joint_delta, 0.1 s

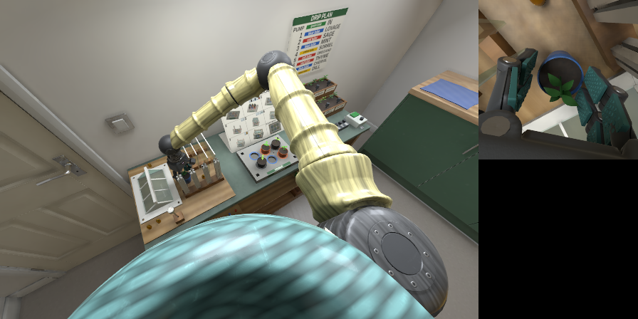R joints 96 19 56 103 -92 -58 39, 659 32 917, 0 0 -100, -69 72 1, 61. Torso joints 825. Base. Head -25 53. Camera 118 -32 1665, 54 -25 -80, -42 -91 0

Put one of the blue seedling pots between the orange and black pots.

R498498497499496505503500 B500500500 E501500
